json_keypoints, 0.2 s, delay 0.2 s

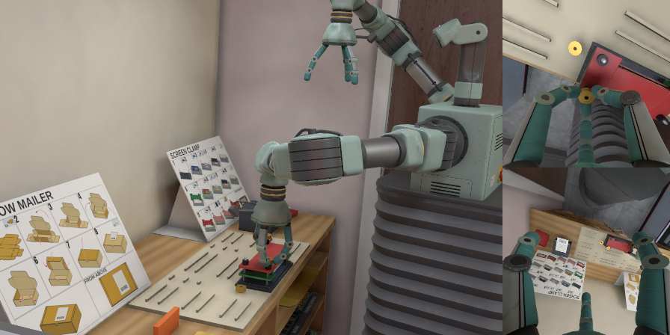R 381 2 512, 0 0 -100, 0 100 0, 142, tips 0 -82 147, 71 41 147, -71 41 147. L 355 372 88, 0 0 -100, 92 -40 0, 18, tips 0 17 146, 14 -10 146, -15 -9 146. Base. Camera -282 1517 577, 51 -84 -20, -85 -53 6
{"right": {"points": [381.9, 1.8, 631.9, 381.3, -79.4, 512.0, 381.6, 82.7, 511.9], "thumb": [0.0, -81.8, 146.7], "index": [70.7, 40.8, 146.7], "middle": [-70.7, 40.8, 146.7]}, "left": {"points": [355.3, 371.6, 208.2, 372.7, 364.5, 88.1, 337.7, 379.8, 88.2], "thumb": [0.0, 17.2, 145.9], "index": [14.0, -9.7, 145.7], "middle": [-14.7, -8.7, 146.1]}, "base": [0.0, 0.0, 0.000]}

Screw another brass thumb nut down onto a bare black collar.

{"right": {"points": [382.0, 1.8, 632.0, 381.2, -79.4, 512.1, 381.6, 82.7, 511.9]}, "left": {"points": [354.9, 371.3, 208.6, 358.6, 359.9, 88.6, 351.8, 382.7, 88.6], "thumb": [-1.0, 5.4, 140.0], "index": [2.5, 3.3, 137.7], "middle": [2.9, -1.6, 136.7]}, "base": [0.1, 0.1, 0.000]}
